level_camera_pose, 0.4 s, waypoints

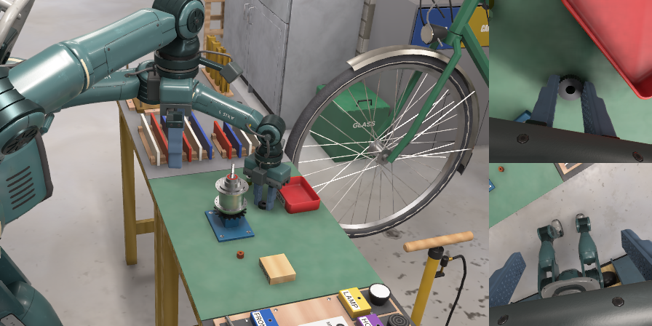R -77 488 859, 0 100 0, 5 0 -100, 110. L 109 888 1275, 0 100 0, 81 0 -58, 26. Base. Camera 904, 3 52 85, 100 -7 0
R481622465500600500505500400110 L527722569500600500581500442026 B500500500

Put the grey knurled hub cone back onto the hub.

L527690568501600500598499482016
